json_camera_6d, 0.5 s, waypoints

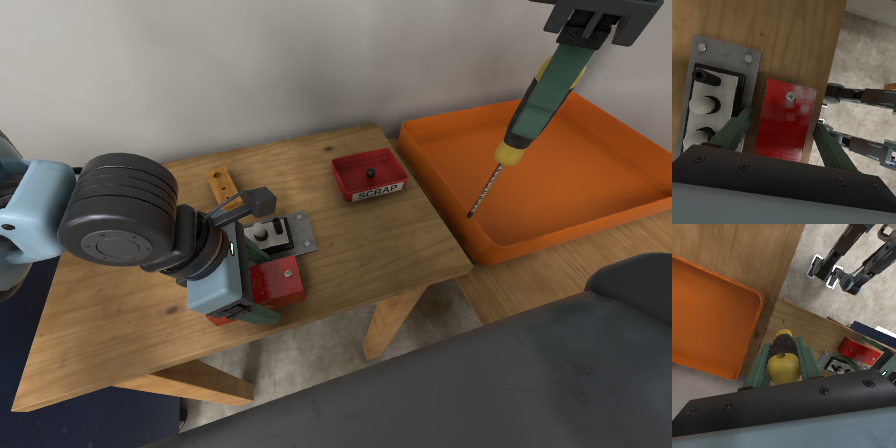R 182 -102 247, 2 60 80, -60 65 -48, 31. L -104 89 392, 32 48 82, 30 77 -57, 85. Base. Camera 399, 0 -59 -81
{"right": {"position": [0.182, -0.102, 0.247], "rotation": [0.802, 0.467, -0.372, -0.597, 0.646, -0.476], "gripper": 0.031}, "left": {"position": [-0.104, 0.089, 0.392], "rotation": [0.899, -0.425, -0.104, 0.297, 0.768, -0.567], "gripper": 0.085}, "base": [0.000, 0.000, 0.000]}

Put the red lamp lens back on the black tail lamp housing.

{"right": {"position": [0.182, -0.102, 0.246], "rotation": [0.802, 0.467, -0.371, -0.596, 0.646, -0.476], "gripper": 0.000}, "left": {"position": [-0.104, 0.089, 0.392], "rotation": [0.899, -0.424, -0.105, 0.298, 0.770, -0.565], "gripper": 0.054}, "base": [0.000, 0.000, 0.000]}
